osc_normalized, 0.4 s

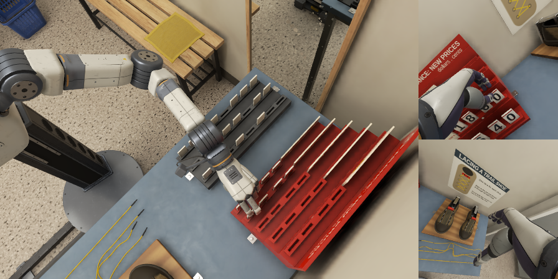R 498 6 506, 0 0 -100, 100 0 0, 96, tips 15 -12 123, 21 106 124, 4 106 125, -13 107 122, -28 104 102. L 586 510 127, 41 3 -91, -91 -2 -41, 16, tips 16 -44 122, 21 -75 125, 4 -76 125, -9 -33 67, -20 -33 62. Base. Camera 713 439 990, -37 10 -92, 55 82 -13

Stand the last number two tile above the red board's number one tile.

[0.000, 0.000, 0.000, 0.000, 0.000, 0.000, -1.00, 0.000, 0.000, 0.000, 0.000, 0.000, 0.000, 0.000, 0.000, 0.000, 0.000, 0.000, 0.000, 0.000, 0.000, 0.000, -0.506, 0.027, 0.052, -0.007, -0.012, 0.002, 0.66, 0.000, 0.000, 0.000, 0.000, 0.000, 0.000, 0.000, 0.000, 0.000, 0.000, 0.000, 0.000, 0.000, 0.000, 0.000, 0.000, 0.000, 0.000]
